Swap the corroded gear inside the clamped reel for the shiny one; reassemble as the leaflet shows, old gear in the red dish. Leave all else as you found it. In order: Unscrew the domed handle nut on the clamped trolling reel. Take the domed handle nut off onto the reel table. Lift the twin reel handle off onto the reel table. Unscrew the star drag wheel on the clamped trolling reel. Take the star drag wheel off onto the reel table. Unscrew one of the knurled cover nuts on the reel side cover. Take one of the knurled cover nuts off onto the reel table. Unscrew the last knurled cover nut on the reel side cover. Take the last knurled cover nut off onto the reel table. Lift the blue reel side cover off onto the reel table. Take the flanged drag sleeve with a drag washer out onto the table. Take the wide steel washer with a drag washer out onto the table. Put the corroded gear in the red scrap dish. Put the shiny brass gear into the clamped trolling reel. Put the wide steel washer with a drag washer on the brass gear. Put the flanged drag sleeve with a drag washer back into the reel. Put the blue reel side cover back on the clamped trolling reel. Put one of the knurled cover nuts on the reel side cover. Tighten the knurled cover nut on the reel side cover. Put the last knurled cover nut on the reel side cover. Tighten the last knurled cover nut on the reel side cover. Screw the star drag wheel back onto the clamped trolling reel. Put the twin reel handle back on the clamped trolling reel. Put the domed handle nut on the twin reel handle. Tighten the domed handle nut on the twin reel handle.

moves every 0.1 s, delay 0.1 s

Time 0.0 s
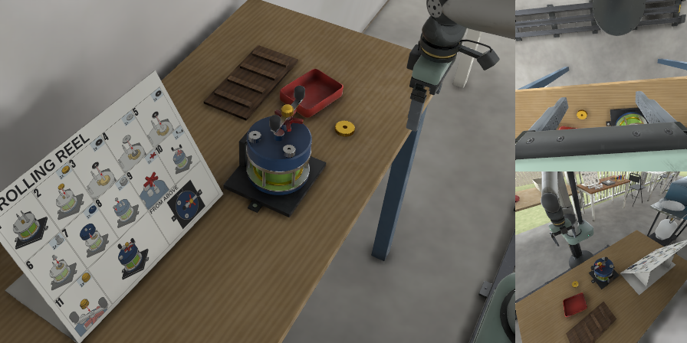C547 R573706482500600500450500413110e620627409

hold
R497496501500514500500
R492490501500536500500
R482482503500548500500
R472475505500551500500
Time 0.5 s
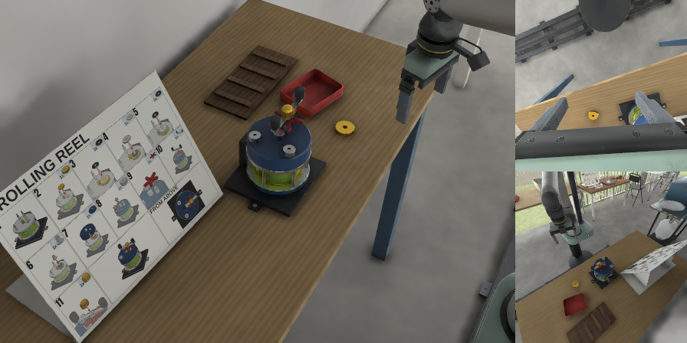C547 R570703483500600500423500437110e620627409

R462478506500552500500
R456486507500552500460
R454494508500552500460
R454498508500552500460
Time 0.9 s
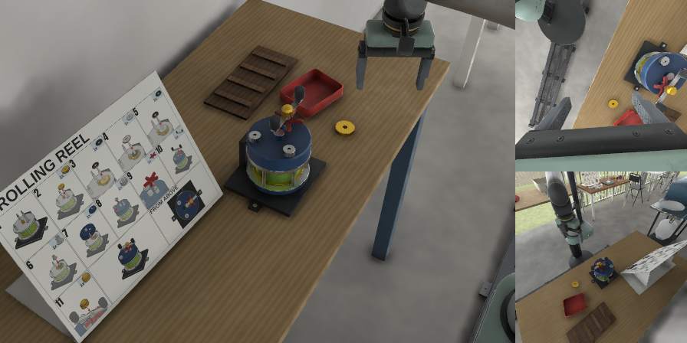C547 R553695486500600500401500511083e614629417

R453500508500552501463
R453501508500552501500
R454501508500552500500
R454501508501552500500
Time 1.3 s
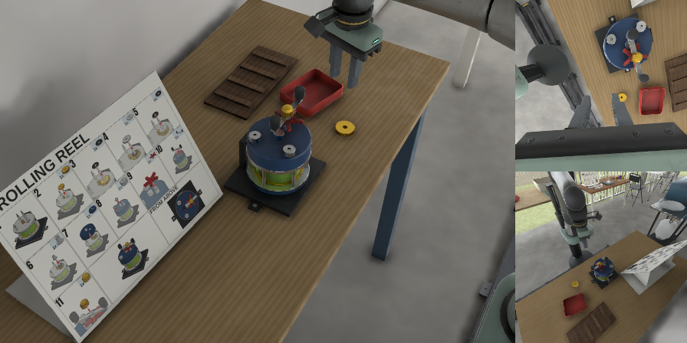C547 R532694489500600499439501579033e600634428

R456500507501552500500
R461500506500552501500
R471501505500545501500
R484501503501533500500
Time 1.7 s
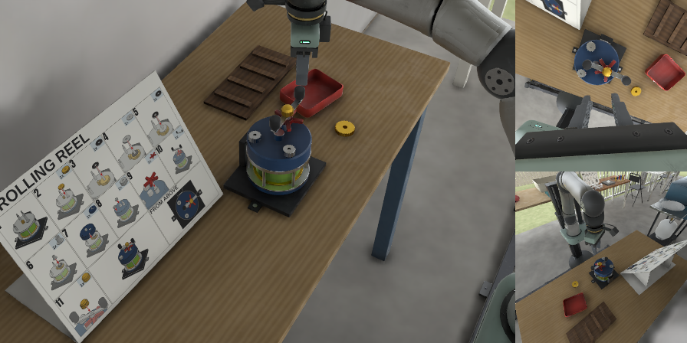C547 R513695492500600499513501599033e584642434

R491501501501526500500
R493502501500524500500
R494504501500522500500e485506492
R496506501500519500500e478507481
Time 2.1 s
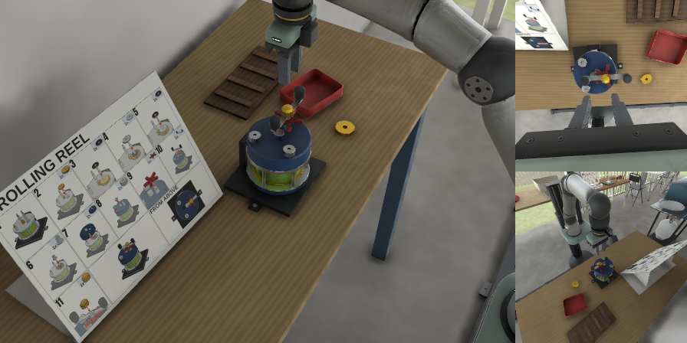C547 R509695493500600500552500585033e578646435

R497506500500515500500e474509475
R499504500500510500500e479508480
R500501500501505500500e491503490
hold
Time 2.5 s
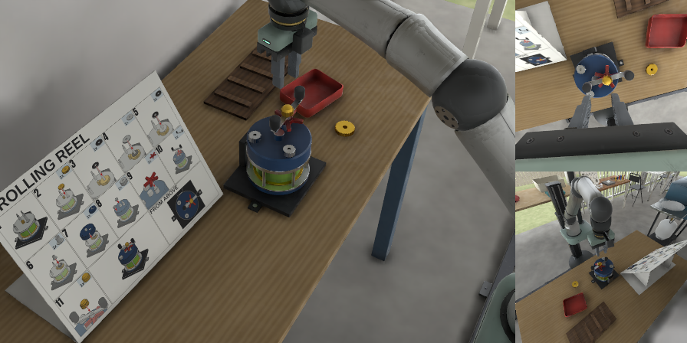C547 R508698493500600500568500573033e568650427

R501500501
hold
R501503501
R501508503
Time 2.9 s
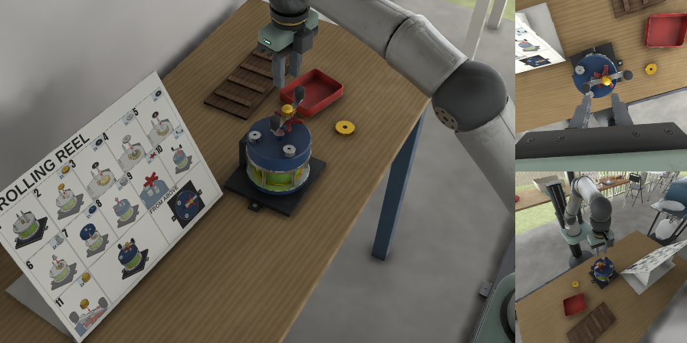C547 R508698493500600500568500573033e568650426

R502516505500501500500
R503525507
R503531507500501500500
R501534504500501500500
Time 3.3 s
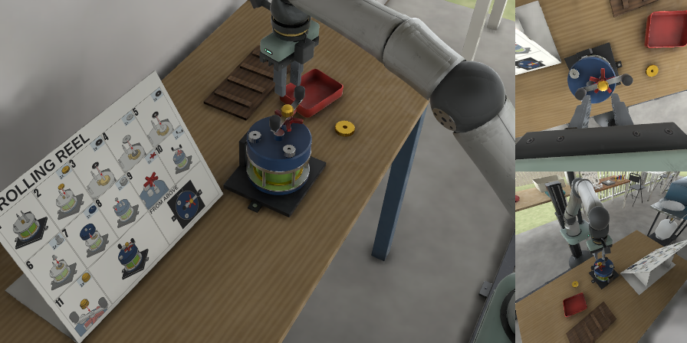C547 R509706496500600500569500572033e567650426

R501531502
R500524501
R500516500
R500510500
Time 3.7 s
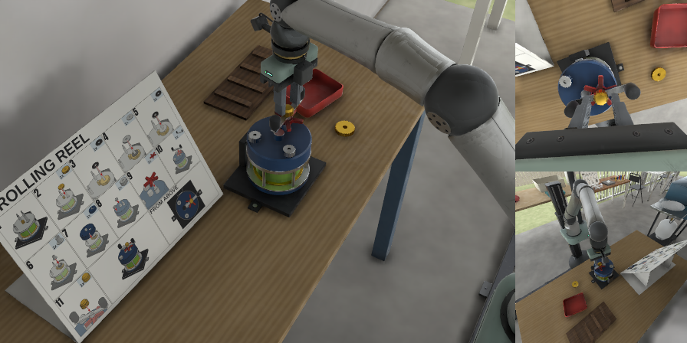C547 R510719496500600500570500572033e566652426

R501506500
hold
hold
R500500500500500500467
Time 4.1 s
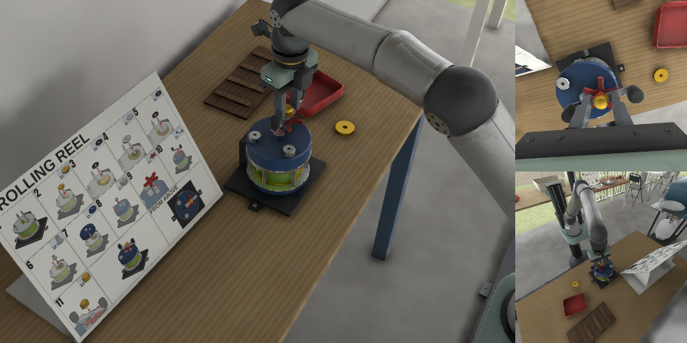C547 R510721496500600500570500572033e565652426

hold
hold
hold
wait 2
R500500500500476500500
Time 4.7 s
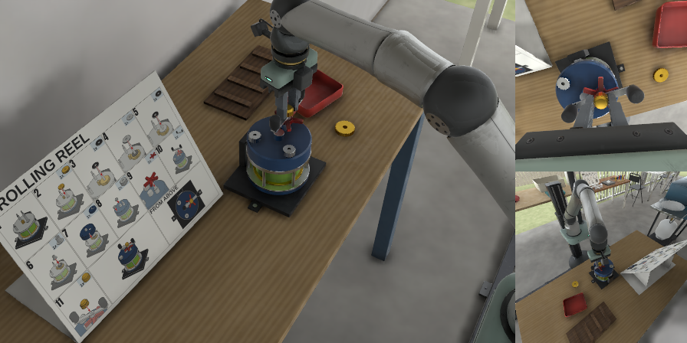C547 R510721496500600500570500572023e565652426

R500500500500451500500
R500500500500442500500
R500500500500442500500
R500500500499442500500
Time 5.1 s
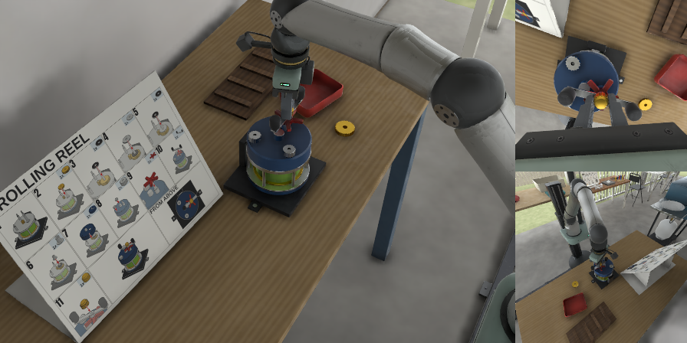C547 R510721496500600500506500600023e568650428

R500500500499442500500
R500500500499442500500
R500500500499443500500
R500500500500442500500
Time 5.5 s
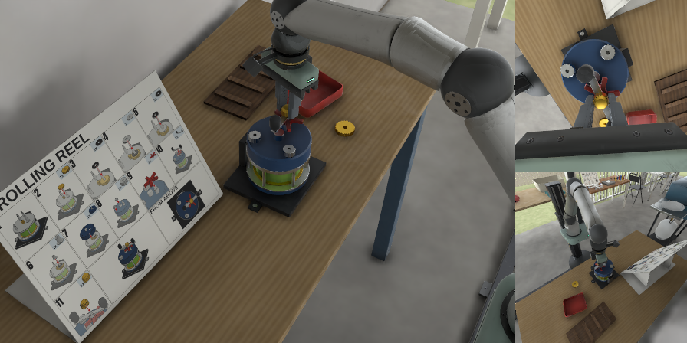C547 R510721496500600500426500567023e572649432

R500500500500442500500
R500500500499443500500
R500500500499442500500
R500500500500442500500
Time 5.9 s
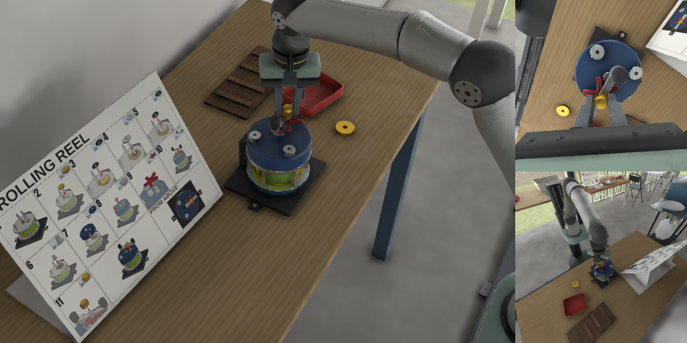C547 R510721496500600500401500485023e575648436

R500500500500442500500
R500500500500442500500
R500500500500442500500
R500500500500443500500
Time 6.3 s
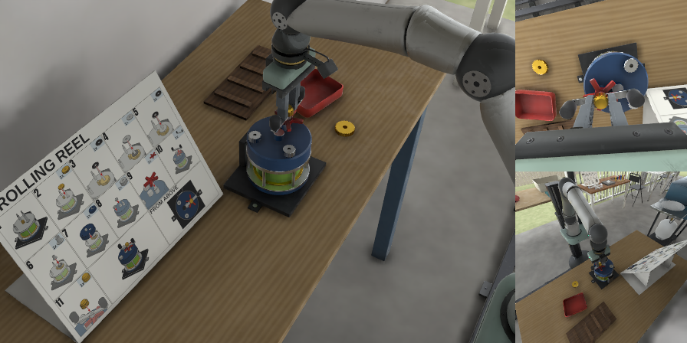C547 R510721496500600500450500413023e579648440

R500500500500443500500
R500500500500442500500
R500500500500442500500
R500500500500442500500
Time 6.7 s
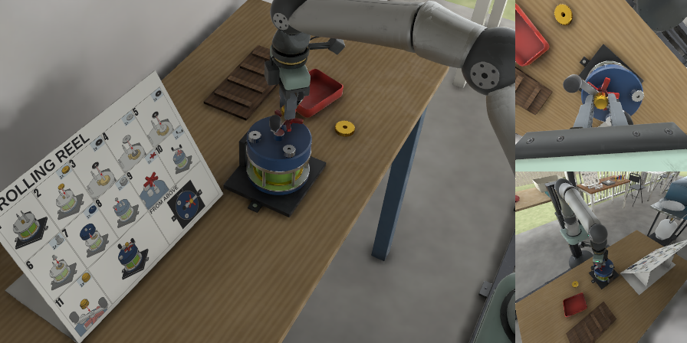C547 R510721496500600500536500407023e582648443

R500500500500442500500
R500500500500442500500
R500500500500442500500
R500500500500442500500
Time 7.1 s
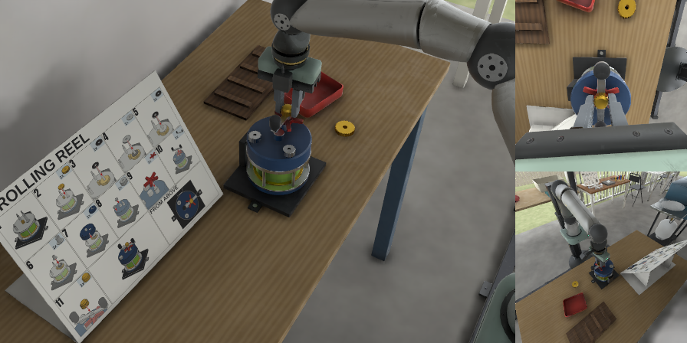C547 R510721496500600500595500470023e585649447

R500500500500443500500
R500500500500442500500
R500499500500444500500
R500499500500456500500
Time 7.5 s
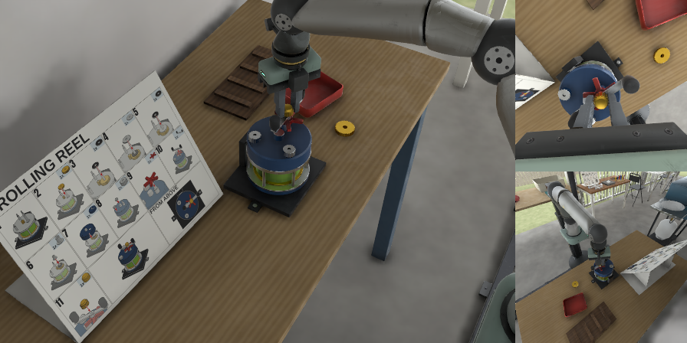C547 R510721496500600500584500555023e588650452

R500499500500470500500
R500499500500484500500
hold
hold
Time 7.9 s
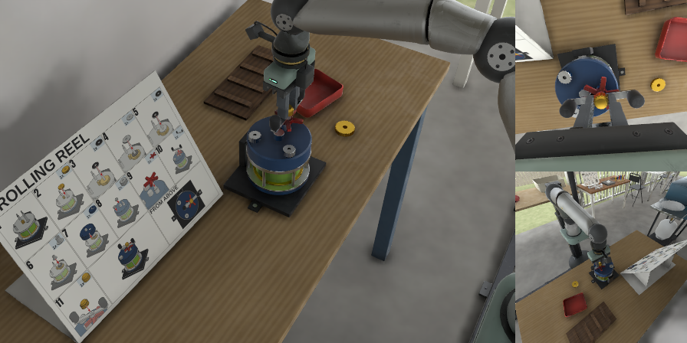C547 R510721496500600500556500583023e589651454

R500500500500500500510
hold
hold
R500500500
R500500500500504500500
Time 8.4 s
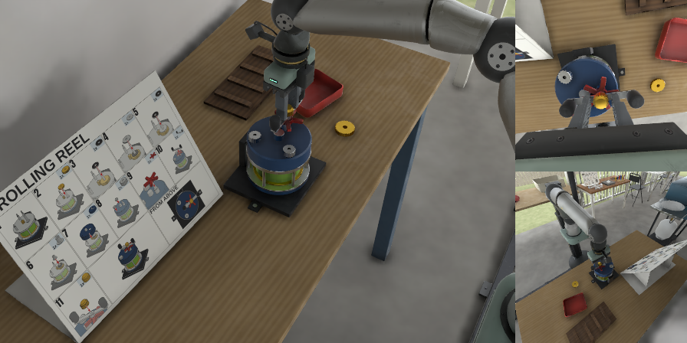C547 R510721496500600500556500583033e589651454

R500500500500525500500
R500500500500547500500
R500500500500556500500
R500500500500558500500
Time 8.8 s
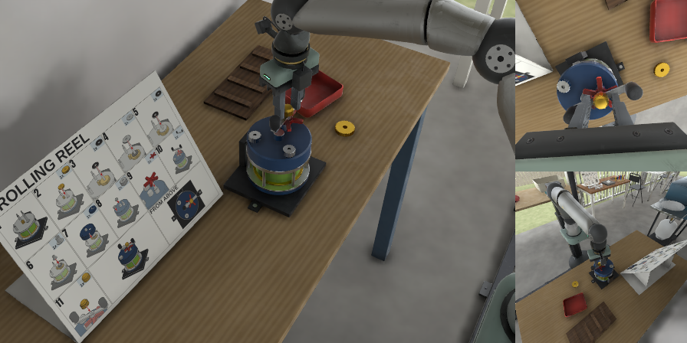C547 R510721496500600500583500556033e588650452

R500500500500558500500
R500500500500557500500
R500500500500558499500
R500500500500558500500
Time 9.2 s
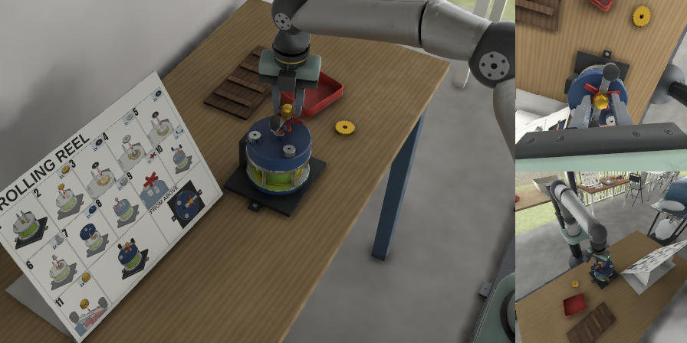C547 R510721496500600500596500471033e585649448

R500500500500557500500
R500499500500558500500
R499500500500558500500
R500500500500557500500
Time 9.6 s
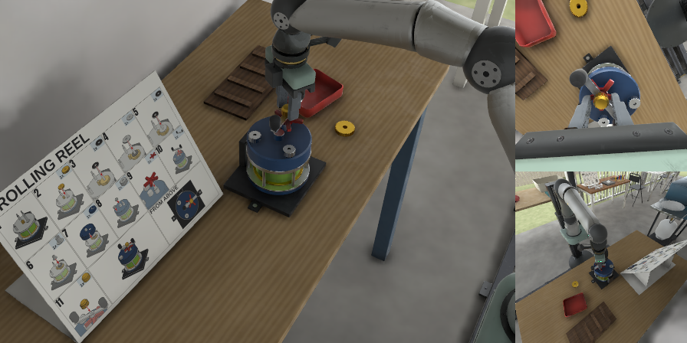C547 R510721496500600500537500407033e582648444

R501500500500557500500
R500500500500558500500
R500500500500558500500
R500501500500558500500
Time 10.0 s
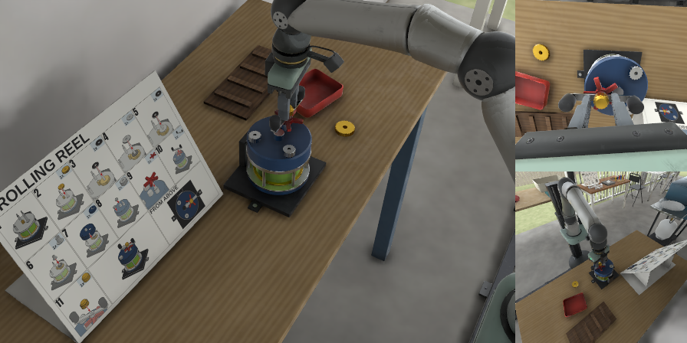C547 R510721496500600500451500413033e579648440

R500500500500558500500
R500500500500558500500
R500500500500558500500
R500500500500557500500
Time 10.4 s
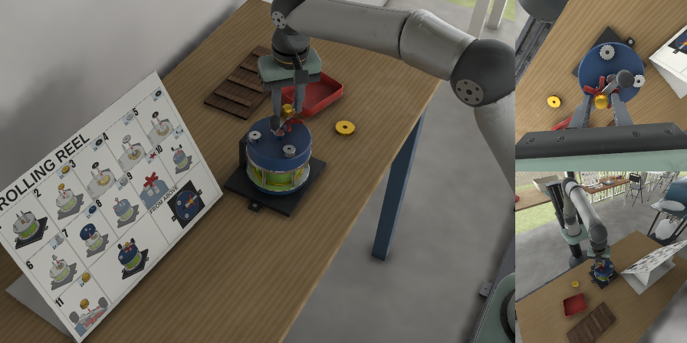C547 R510721496500600500401500484033e576648436

R500500500500557500500
R500500500500558500500
R500500500500558500500
R500500500500558500500
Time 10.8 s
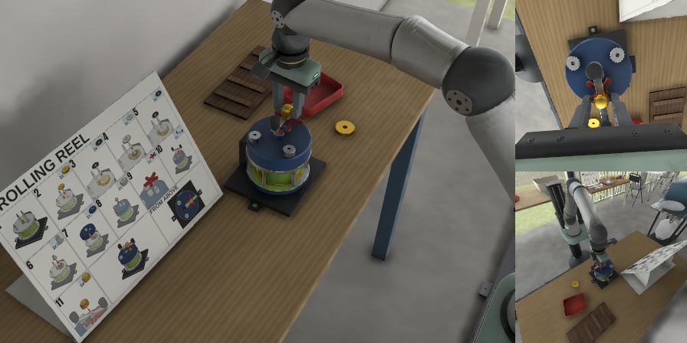C547 R510721496500600500426500567033e572649432

R500500500500558500500
R500500500500557500500
R500500500500557500500
R500500500500556500500
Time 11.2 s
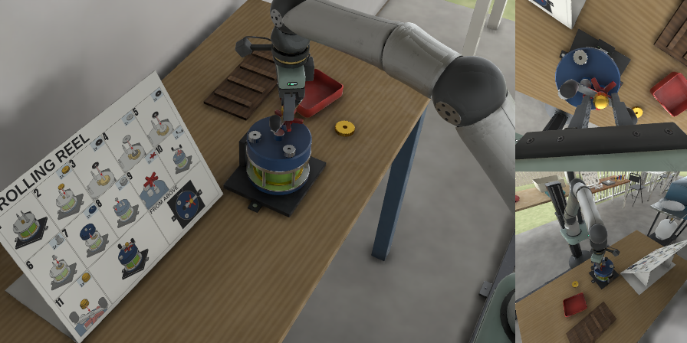C547 R510721496500600500505500600033e568650429

R500500500501544500500
R500500500501530500500
R500500500500516500500
hold
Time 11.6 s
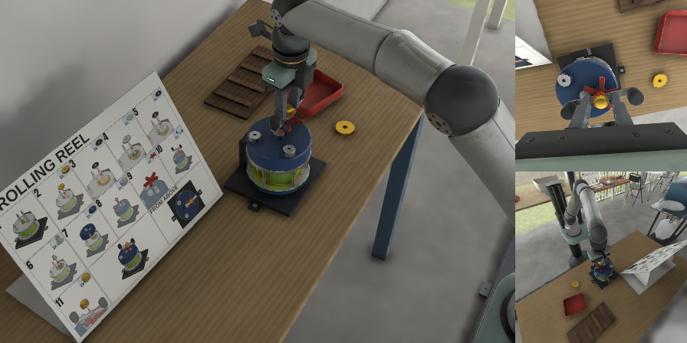C547 R510721496500600500567500574033e565652426

hold
hold
R500500500500500500467
hold
hold
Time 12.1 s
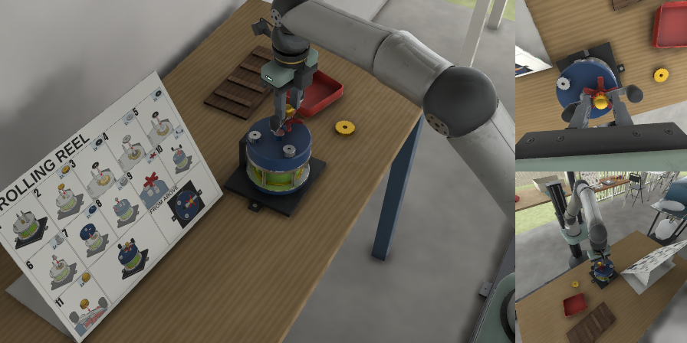C547 R510721496500600500570500571028e565652426

hold
R500500500500486500500
R500500500500463500500
R500500500500447500500
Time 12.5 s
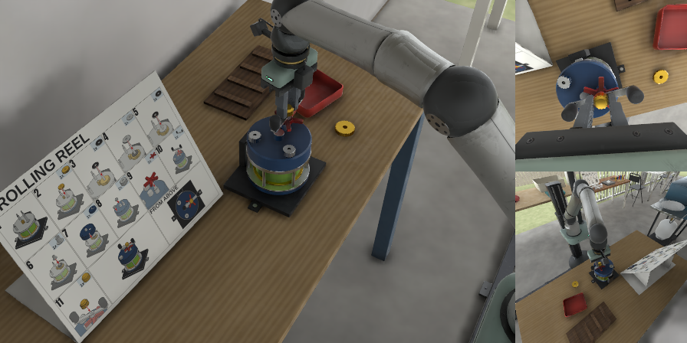C547 R510721496500600500564500577023e566652426

R500500500500443500500
R500500500500443500500
R500500500500442500500
R500500500500442500500
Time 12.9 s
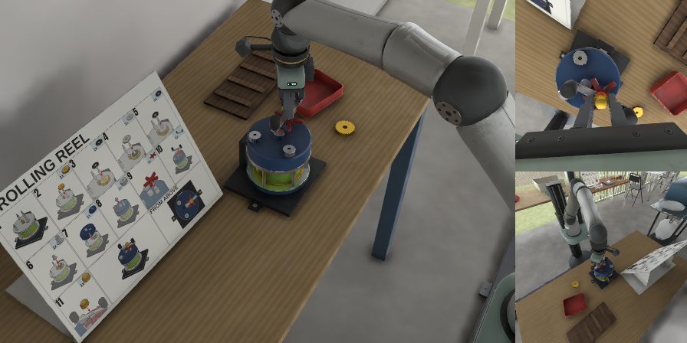C547 R510721496500600500485500599023e569650430

R500500500500442500500
R500500500500442500500
R500500500500442500500
R500500500500442500500
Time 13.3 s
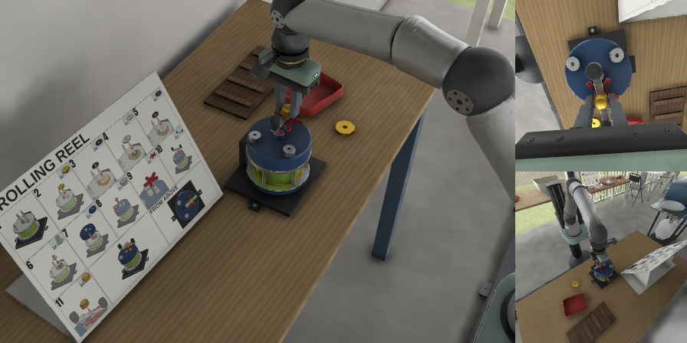C547 R510721496500600500413500549023e573649433

R500500500500442500500
R500500500499443500500
R500500500499443500500
R500500500500442500500
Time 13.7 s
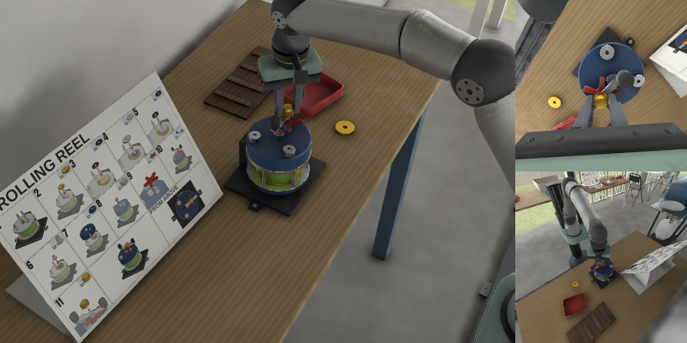C547 R510721496500600500407500464023e576648437

R500500500500442500500
R500500500500442500500
R500500500500442500500
R500500500500442500500
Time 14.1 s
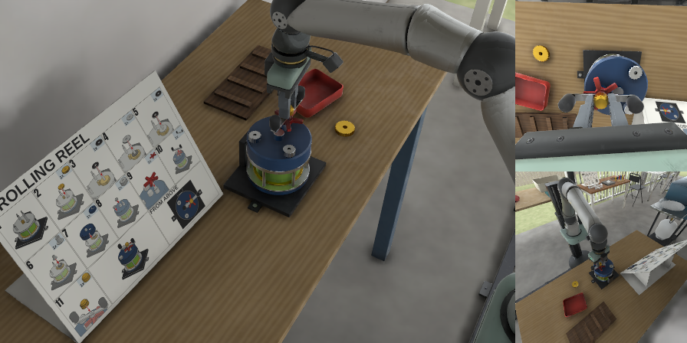C547 R510721496500600500470500405023e580648441

R500500500500442500500
R500500500500442500500
R500500500500442500500
R500500500500443500500
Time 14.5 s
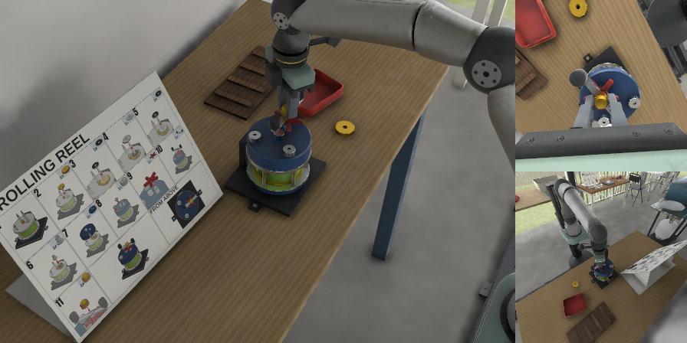C547 R510720496500600500556500417023e583648445

R500500500499443500500
R500500500499442500500
R500500500500442500500
R500500500500442500500
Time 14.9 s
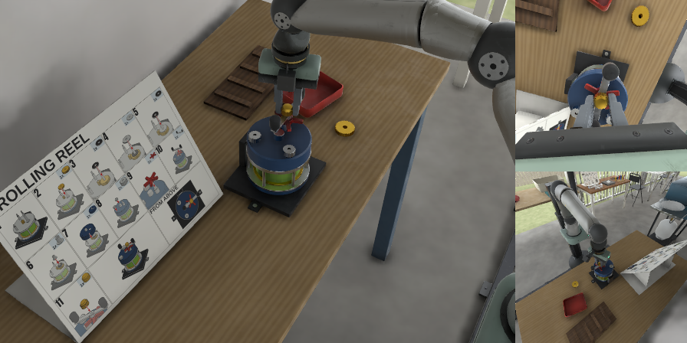C547 R510720496500600500600500491023e586649449

R500500500500442500500
R500500500500449500500
R500500500500463500500
R500500500500478500500
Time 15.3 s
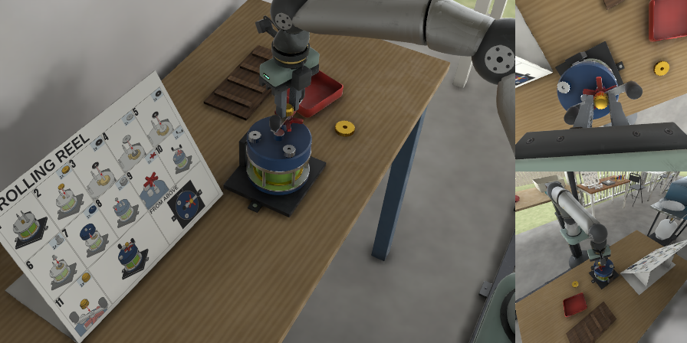C547 R510720496500600500572500569023e588651453

R500500500500490500500
hold
hold
R500500500500501500510
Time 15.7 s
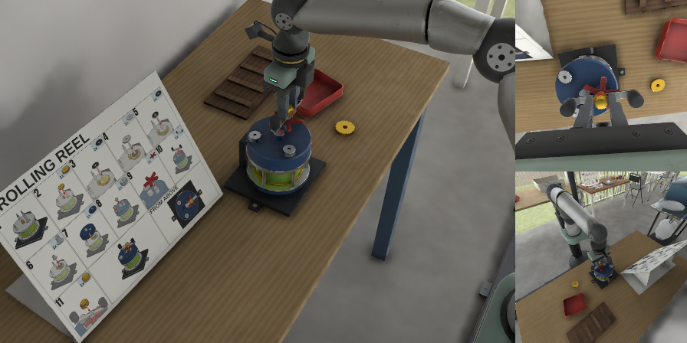C547 R510720496500600500556500583023e589651454

hold
hold
hold
R500500500500504500500
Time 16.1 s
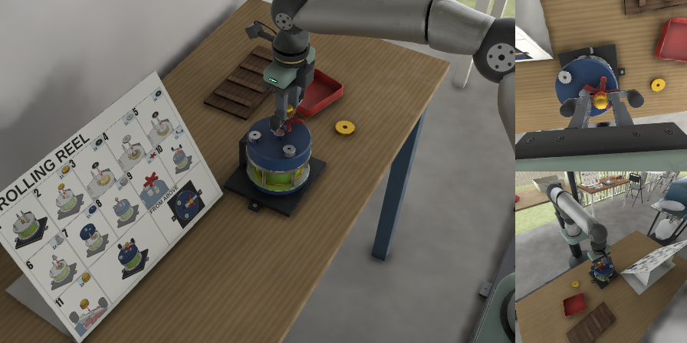C547 R510720496500600500557500582033e589651454

R500500500500524500500
R500500500500546500500
R500500500500556500500
R500500500500558500500
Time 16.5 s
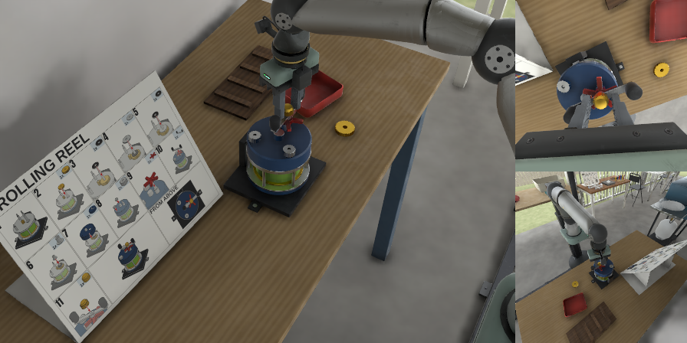C547 R510720496500600500583500556033e588650452

R500500500500558500500
R500500500500558500500
R500500500500558500500
R500500500500558500500
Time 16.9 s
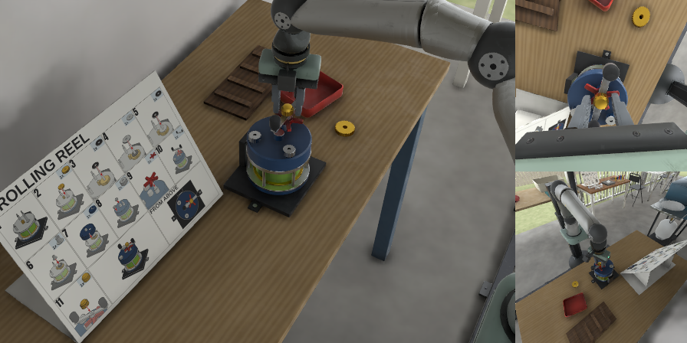C547 R510721496500600500596500471033e585649448

R500500500500558499500
R500500500500557499500
R500500500500557500500
R500499500500558500500
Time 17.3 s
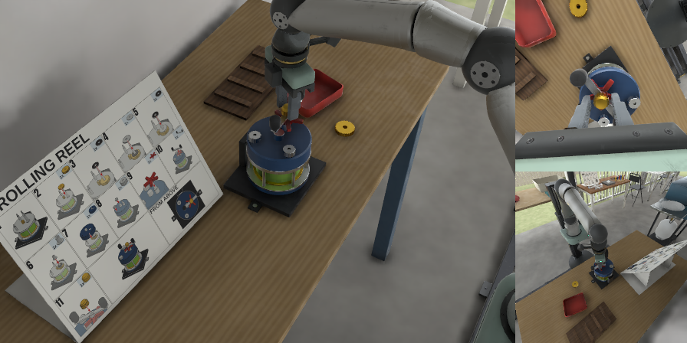C547 R510721496500600500537500407033e582648443

R500500500500558500500
R500501500500558500500
R500500500500558500500
R500500500500557500500
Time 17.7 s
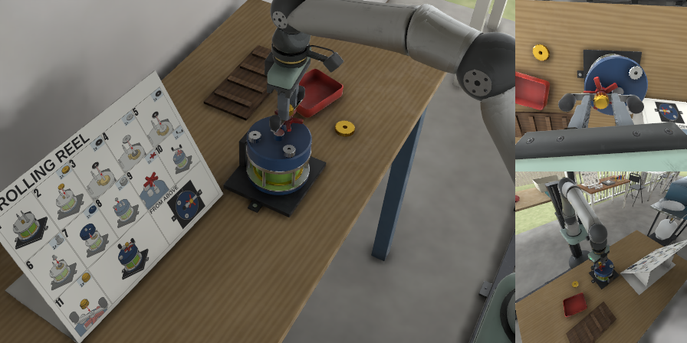C547 R510720496500600500450500413033e579648440

R500500500500557500500
R500500500500558500500
R500500500500558500500
R500500500500558500500
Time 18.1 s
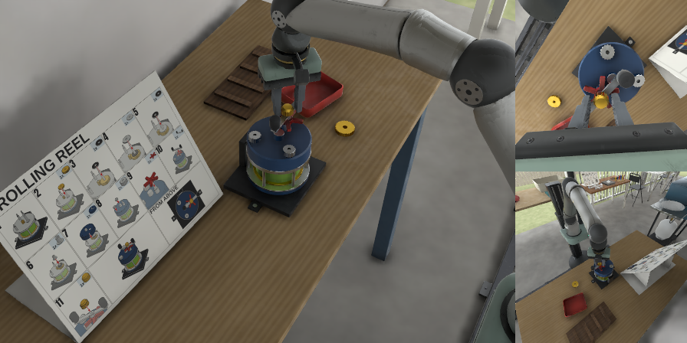C547 R510720496500600500401500484033e575648436

R500500500500557500500
R500500500500557500500
R500500500500558500500
R500500500500558500500
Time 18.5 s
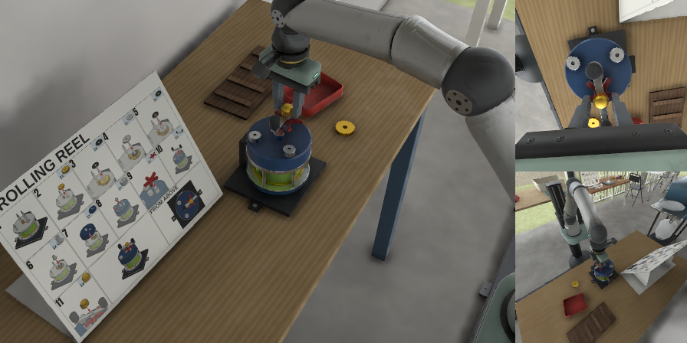C547 R510720496500600500425500567033e572649432

R500500500500558500500
R500500500500558500500
R500500500500558500500
R500500500500555500500
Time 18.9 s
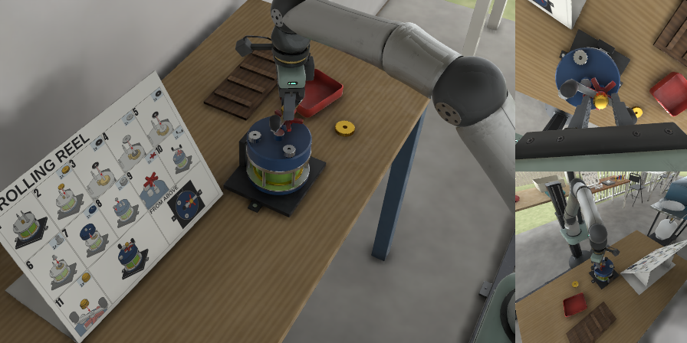C547 R510720496500600500506500600033e568650428

R500500500500544499500
R500500500500530499500
R500500500500515500500
R500500500500505500500
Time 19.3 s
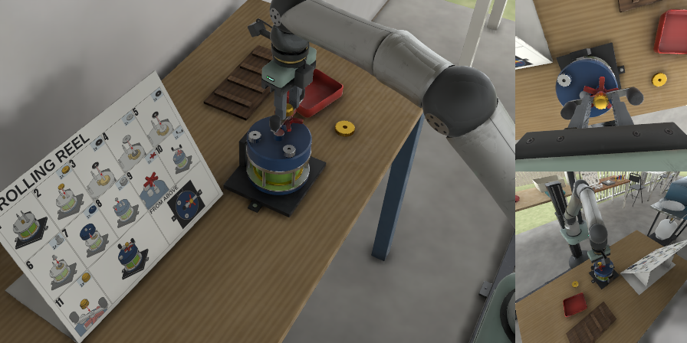C547 R510720496500600500567500574033e565652426

hold
hold
R500500500500499500467
hold
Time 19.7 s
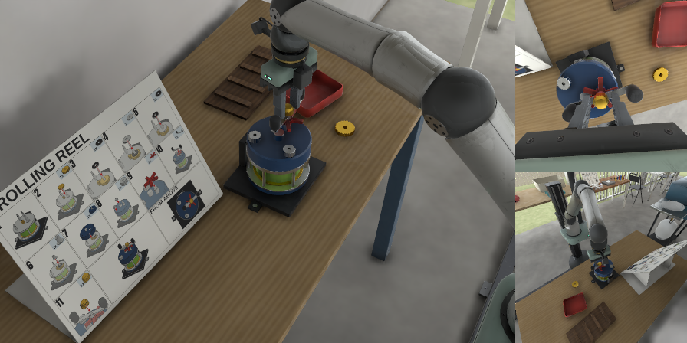C547 R510720496500600500570500571033e565652426

hold
hold
R500500500500496500500
R500500500500476500500
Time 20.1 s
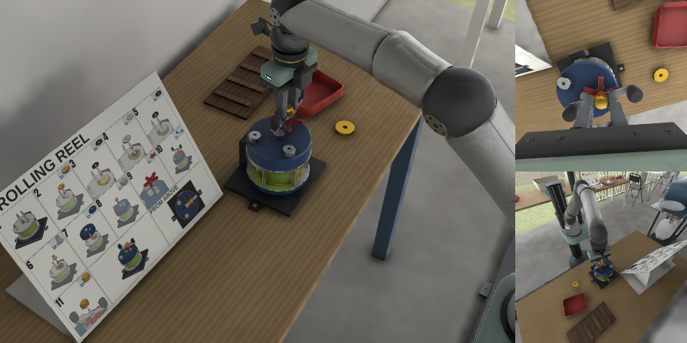C547 R510720496500600500570500572023e565652426

R500500500500454500500
R500500500500444500500
R500501500500442500500
R500500500500442500500
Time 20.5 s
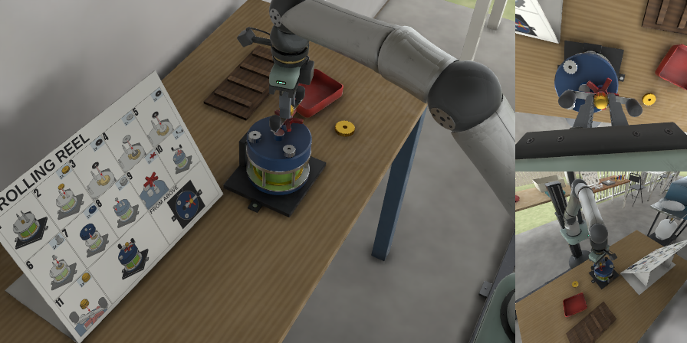C547 R510720496500600500518500598023e567651428

R500500500500442500500
R500500500499442500500
R500500501499442500500
R500500501499442500500
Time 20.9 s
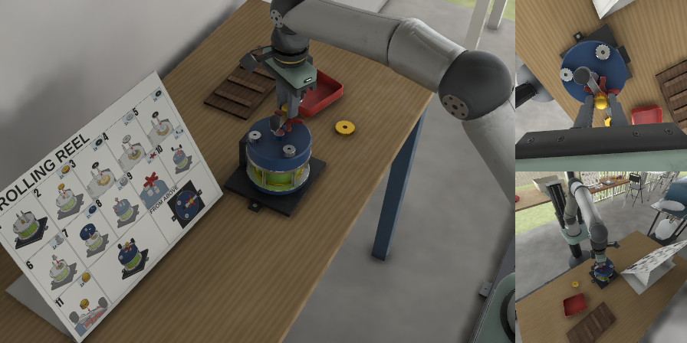C547 R510720496500600500434500575023e571649432

R500500501500442500500
R500500501500443500500
R500500501500443500500
R500500501500442500500
